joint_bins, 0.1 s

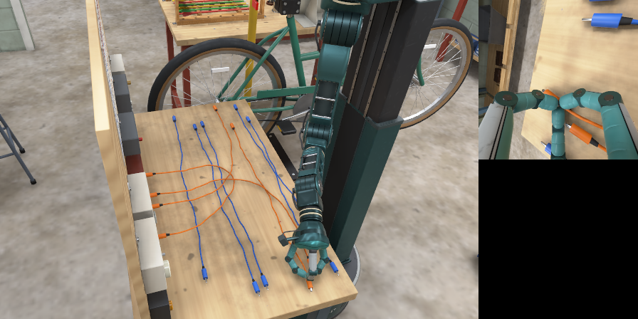R joints -52 3 95 27 -29 152, 354 420 11, 23 49 -84, -35 -76 -54, 6, tips 0 -10 135, 10 6 136, -11 6 136. Torso joints 726. Base. Camera 796 858 938, -33 -67 -66, -91 41 5

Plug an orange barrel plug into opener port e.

129 127 135 125 122 132 0 128 129 127 128 128 128 128 128 128 128 128 128 128
